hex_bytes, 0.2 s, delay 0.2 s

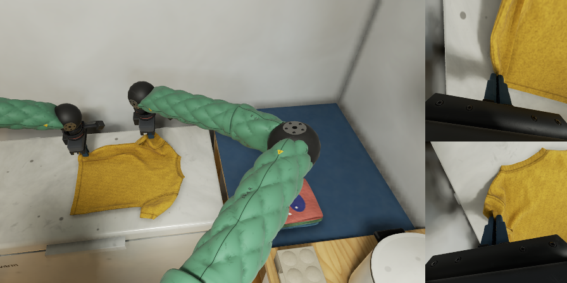R -201 831 818, -1 99 17, 9 17 -98, 3. L -447 902 787, -3 99 16, 14 16 -98, 2. Camera 945, 2 73 69, 100 -3 0

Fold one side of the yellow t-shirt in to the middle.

809818800800800801FCF7FD8087F9800800801FE1
